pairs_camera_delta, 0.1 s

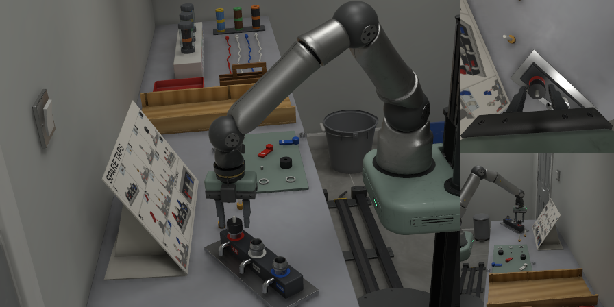R 10 155 1468, 8 88 46, 98 1 -18, 46. Base. Camera 1710, -8 -88 -46

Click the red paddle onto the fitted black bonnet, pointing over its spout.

position x=+2 y=-21 z=+2 rotation rx=-0.3 ry=-2.9 rz=-1.5 grip=-10 | base forward=+0 left=+0 turn_left=+0.0
